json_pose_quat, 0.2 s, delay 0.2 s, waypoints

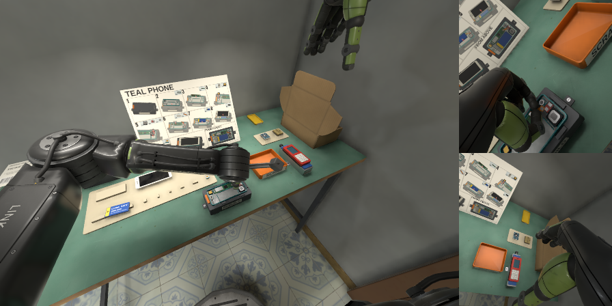R 421 -256 419, 0 0 -100, 100 0 0, 96, tips 15 -12 123, 21 106 124, 4 106 125, -13 107 122, -28 104 102. L 431 -90 47, -1 -1 -100, -99 10 1, 0, tips 17 -37 107, 19 -52 107, 6 -44 64, -10 -42 58, -22 -41 53. Base. Head -10 42. Camera 104 -16 487, 73 -12 -67, -17 -99 0
{"right": {"position": [0.421, -0.256, 0.419], "rotation": [0.002, -0.707, -0.707, 0.000], "gripper": 0.096, "thumb": [0.015, -0.012, 0.123], "index": [0.021, 0.106, 0.124], "middle": [0.004, 0.106, 0.125], "ring": [-0.013, 0.107, 0.122], "little": [-0.028, 0.104, 0.102]}, "left": {"position": [0.431, -0.090, 0.047], "rotation": [0.008, 0.669, -0.743, -0.002], "gripper": 0.000, "thumb": [0.017, -0.037, 0.107], "index": [0.019, -0.052, 0.107], "middle": [0.006, -0.044, 0.064], "ring": [-0.010, -0.042, 0.058], "little": [-0.022, -0.041, 0.053]}, "base": [0.000, 0.000, 0.000], "head": [-0.166, 0.736]}

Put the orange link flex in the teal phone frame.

{"right": {"rotation": [0.001, -0.707, -0.707, 0.000]}, "left": {"position": [0.432, -0.091, 0.042], "rotation": [0.066, 0.650, -0.757, -0.019], "thumb": [0.018, -0.043, 0.103], "index": [0.019, -0.050, 0.107], "little": [-0.021, -0.040, 0.053]}}
